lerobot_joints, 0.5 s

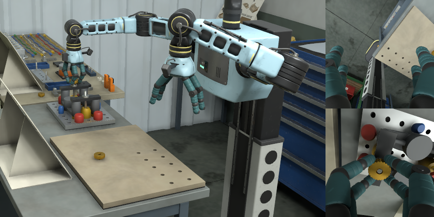R joints 62 84 -64 78 -93 88 69, 425 -570 133, 0 0 -100, -24 97 0, 12, tips 19 -14 130, 19 14 130, -19 14 130, -19 -14 130. L joints 116 66 -91 102 106 -110 164, 433 316 334, 0 0 -100, 57 -82 0, 112, tips 19 66 131, 19 -66 131, -19 -66 131, -19 66 131. Torso joints 754. Base. Camera 1139 1526 831, -45 -82 -35, -88 46 5
{"right_j1.pos": 62.2, "right_j2.pos": 83.7, "right_j3.pos": -64.1, "right_j4.pos": 77.5, "right_j5.pos": -92.5, "right_j6.pos": 87.5, "right_j7.pos": 69.3, "right_grip.pos": 11, "right_thumb_x.pos": 19.2, "right_thumb_y.pos": -14.2, "right_thumb_z.pos": 129.7, "right_index_x.pos": 18.6, "right_index_y.pos": 14.2, "right_index_z.pos": 130.1, "right_middle_x.pos": -18.6, "right_middle_y.pos": 13.6, "right_middle_z.pos": 130.1, "right_ring_x.pos": -18.6, "right_ring_y.pos": -14.4, "right_ring_z.pos": 129.8, "left_j1.pos": 116.1, "left_j2.pos": 65.7, "left_j3.pos": -90.6, "left_j4.pos": 102.1, "left_j5.pos": 106.0, "left_j6.pos": -110.1, "left_j7.pos": 163.7, "left_grip.pos": 100, "left_thumb_x.pos": 18.6, "left_thumb_y.pos": 66.1, "left_thumb_z.pos": 131.0, "left_index_x.pos": 18.6, "left_index_y.pos": -66.1, "left_index_z.pos": 131.0, "left_middle_x.pos": -18.6, "left_middle_y.pos": -66.1, "left_middle_z.pos": 131.0, "left_ring_x.pos": -18.6, "left_ring_y.pos": 66.1, "left_ring_z.pos": 131.0, "t1.pos": 754.2, "forward.pos": 0.0, "left.pos": 0.0, "turn_left.pos": 0.0}

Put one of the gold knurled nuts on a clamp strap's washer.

{"right_j1.pos": 62.1, "right_j2.pos": 83.6, "right_j3.pos": -64.5, "right_j4.pos": 77.5, "right_j5.pos": -92.6, "right_j6.pos": 87.0, "right_j7.pos": 141.2, "right_grip.pos": 0, "right_thumb_x.pos": 17.2, "right_thumb_y.pos": -3.2, "right_thumb_z.pos": 125.8, "right_index_x.pos": 20.6, "right_index_y.pos": -5.9, "right_index_z.pos": 120.5, "right_middle_x.pos": -16.6, "right_middle_y.pos": -6.5, "right_middle_z.pos": 120.1, "right_ring_x.pos": -16.6, "right_ring_y.pos": 6.4, "right_ring_z.pos": 119.8, "left_j1.pos": 115.8, "left_j2.pos": 66.0, "left_j3.pos": -90.7, "left_j4.pos": 102.6, "left_j5.pos": 105.8, "left_j6.pos": -109.7, "left_j7.pos": 163.8, "left_grip.pos": 100, "left_thumb_x.pos": 18.6, "left_thumb_y.pos": 66.1, "left_thumb_z.pos": 131.0, "left_index_x.pos": 18.6, "left_index_y.pos": -66.1, "left_index_z.pos": 131.0, "left_middle_x.pos": -18.6, "left_middle_y.pos": -66.1, "left_middle_z.pos": 131.0, "left_ring_x.pos": -18.6, "left_ring_y.pos": 66.1, "left_ring_z.pos": 131.0, "t1.pos": 757.9, "forward.pos": -0.1, "left.pos": -0.1, "turn_left.pos": 0.0}
